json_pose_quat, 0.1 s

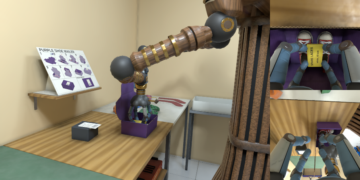R 625 -195 270, -2 37 -93, -73 63 27, 46, tips 0 -33 179, 33 0 179, 0 32 179, -32 0 179. L 526 -10 63, 0 1 -100, -72 69 1, 67, tips 0 44 177, 42 -3 177, 2 -43 177, -42 2 177. Base. Camera 80 1184 471, 37 -91 -16, -92 -38 3
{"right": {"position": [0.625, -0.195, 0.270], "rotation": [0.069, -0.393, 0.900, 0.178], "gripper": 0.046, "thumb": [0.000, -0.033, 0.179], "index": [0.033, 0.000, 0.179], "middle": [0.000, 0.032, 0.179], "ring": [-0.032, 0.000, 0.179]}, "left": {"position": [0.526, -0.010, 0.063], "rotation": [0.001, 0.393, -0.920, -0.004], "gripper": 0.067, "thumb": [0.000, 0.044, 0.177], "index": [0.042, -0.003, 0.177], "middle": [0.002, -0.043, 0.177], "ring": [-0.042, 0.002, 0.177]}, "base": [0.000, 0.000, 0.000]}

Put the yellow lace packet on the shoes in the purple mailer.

{"right": {"position": [0.624, -0.195, 0.270], "gripper": 0.045, "middle": [0.000, 0.033, 0.179], "ring": [-0.033, 0.000, 0.179]}, "left": {"position": [0.525, -0.010, 0.055], "rotation": [-0.001, 0.393, -0.919, -0.003], "gripper": 0.053, "thumb": [0.000, 0.041, 0.176], "index": [0.039, 0.000, 0.176], "middle": [-0.001, -0.040, 0.176], "ring": [-0.039, -0.001, 0.176]}}
